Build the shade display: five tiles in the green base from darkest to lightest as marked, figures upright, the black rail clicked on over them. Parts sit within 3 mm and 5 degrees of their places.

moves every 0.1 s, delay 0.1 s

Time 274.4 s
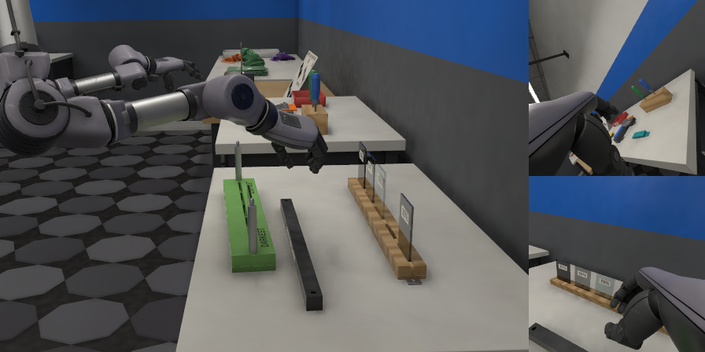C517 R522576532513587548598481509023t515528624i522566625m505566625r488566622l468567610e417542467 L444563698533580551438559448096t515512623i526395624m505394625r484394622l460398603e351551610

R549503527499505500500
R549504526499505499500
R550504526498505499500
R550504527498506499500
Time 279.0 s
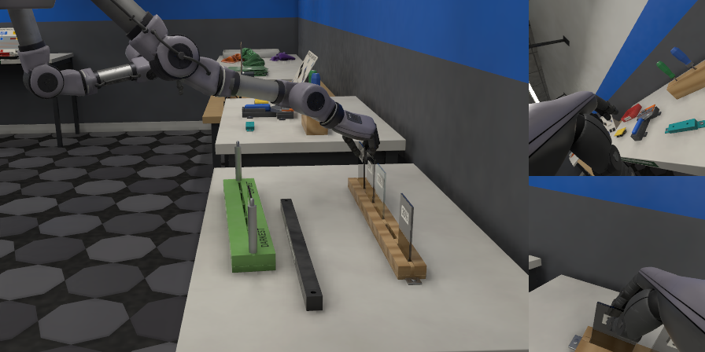C517 R564592613520588542598479496002t515535624i521552626m505552625r489552622l471553609e455530577 L443563754533580551438559448096t515512623i526395624m505394625r484394622l460398603e351551667

Rt503528488i499485493m500496497l500499500
R500499500t504530486i499484492m500495497r500495498
R500494500t504529487i499483492m500494497r501494497l500498500
R500486500t504528487i499482492
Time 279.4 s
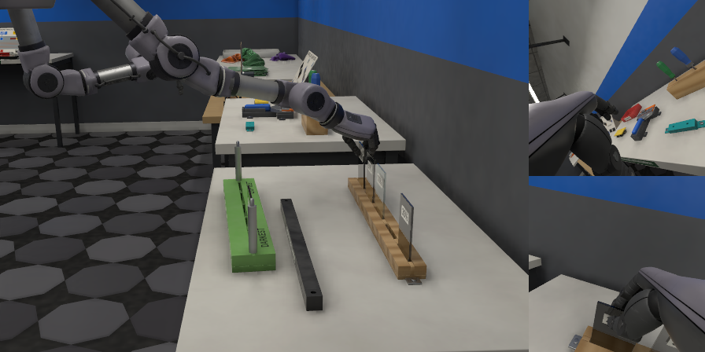C517 R564592613520588542598480496000t515538623i521551625m505552624r489551622l471553609e455530577 L443563754533580551438559448096t515512623i526395624m505394625r484394622l460398603e351551667

R497474500l500498499
R491466499500499500500l500497499
R474473497499497500500
R459487494499496500500l499500500
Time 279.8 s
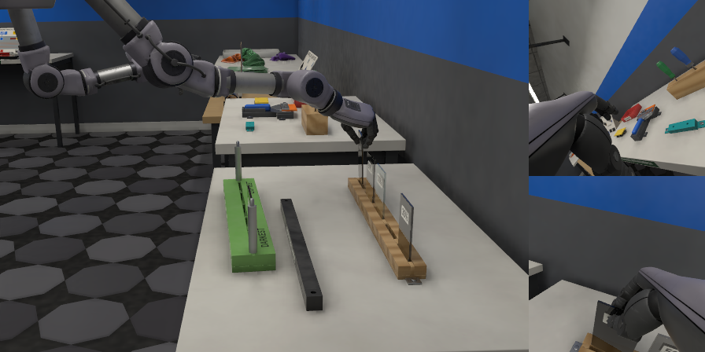C517 R562582613520588542598479497000t515538623i521551626m505551624r489550622l471551609e451534573 L443563754533580551438559448096t515512623i526395624m505394625r484394622l460398603e351551667

R453498490499496500500
R460500487499496500500
R472500488499496500500
R482501491
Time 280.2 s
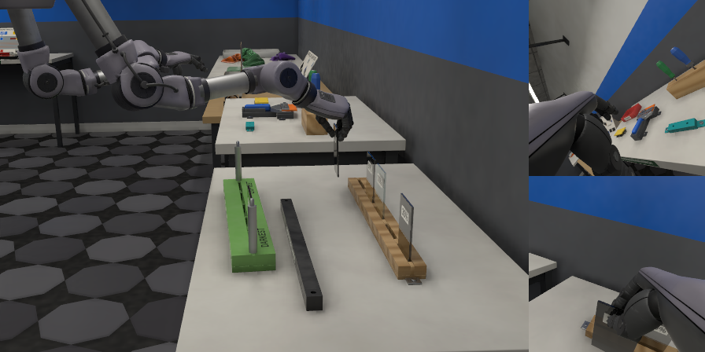C517 R545579609519589541598479502000t515538623i521551626m505551624r489550622l471551609e435544562 L443563754533580551438559448096t515512623i526395624m505394625r484394622l460398603e351551667

R491501495
R497500498
hold
hold
